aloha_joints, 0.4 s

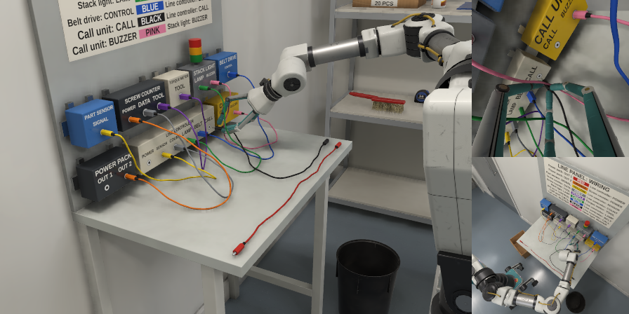R joints 108 62 -112 88 -111 31 34, 789 -337 63, 76 10 -64, -64 -8 -76, 13, tips 0 -24 200, 7 2 197, -8 2 197. Torso joints 247. Base. Camera -56 759 584, 54 -73 -41, -81 -58 -4
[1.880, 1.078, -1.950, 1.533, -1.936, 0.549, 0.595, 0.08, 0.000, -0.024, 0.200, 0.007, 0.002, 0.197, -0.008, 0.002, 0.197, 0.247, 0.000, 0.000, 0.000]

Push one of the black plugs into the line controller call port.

[1.866, 1.047, -1.946, 1.475, -1.888, 0.525, 0.535, 0.00, 0.000, -0.024, 0.200, -0.004, 0.001, 0.193, 0.003, 0.001, 0.194, 0.247, 0.000, 0.000, 0.000]
